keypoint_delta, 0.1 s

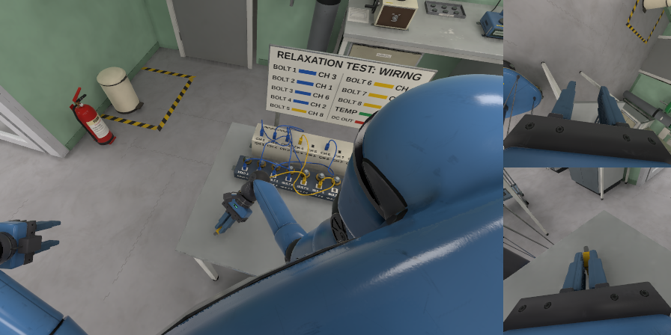R -109 856 296, -61 58 -54, -66 0 75, 12. L -522 627 202, 2 86 51, 5 -51 86, 40. Base. Head -36 57. Camera 1750, 0 84 54, 100 0 0

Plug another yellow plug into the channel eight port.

R535454509496520528511517509 L500500499 B500500500 E501500
